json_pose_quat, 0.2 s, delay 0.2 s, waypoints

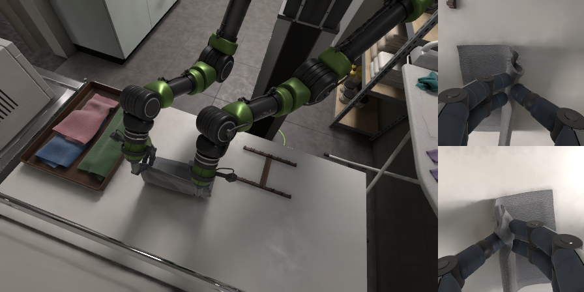R 649 -369 978, -1 0 -100, -100 0 1, 3, tips 0 -13 144, 12 6 147, -12 6 145. L 659 -169 1003, 0 0 -100, 100 0 0, 0, tips 0 8 145, 12 -8 147, -12 -10 147. Base. Camera 861 -110 1628, -48 -8 -87, -32 94 9
{"right": {"position": [0.649, -0.369, 0.978], "rotation": [0.001, 0.705, -0.709, -0.003], "gripper": 0.003, "thumb": [0.000, -0.013, 0.144], "index": [0.012, 0.006, 0.147], "middle": [-0.012, 0.006, 0.145]}, "left": {"position": [0.659, -0.169, 1.003], "rotation": [0.001, 0.707, 0.707, 0.000], "gripper": 0.000, "thumb": [0.000, 0.008, 0.145], "index": [0.012, -0.008, 0.147], "middle": [-0.012, -0.010, 0.147]}, "base": [0.000, 0.000, 0.000]}

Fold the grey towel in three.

{"right": {"position": [0.671, -0.368, 0.953], "rotation": [0.000, 0.705, -0.709, -0.001], "gripper": 0.000, "thumb": [0.000, 0.000, 0.139], "index": [0.012, -0.005, 0.141], "middle": [-0.012, -0.004, 0.141]}, "left": {"position": [0.680, -0.170, 0.977], "rotation": [0.002, 0.707, 0.707, 0.000], "thumb": [0.000, -0.008, 0.138], "index": [0.012, 0.005, 0.141], "middle": [-0.012, 0.003, 0.141]}, "base": [0.000, 0.001, 0.000]}
